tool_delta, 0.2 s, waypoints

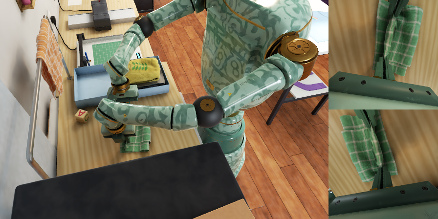R -141 766 621, 12 96 -24, -99 12 -1, 3. L -137 764 496, 11 98 18, 99 -12 1, 4. Base. Camera 795, 1 76 64, 100 -1 0

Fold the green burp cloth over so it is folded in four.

R500505502500499499515 L499498502501500500515 B500500500
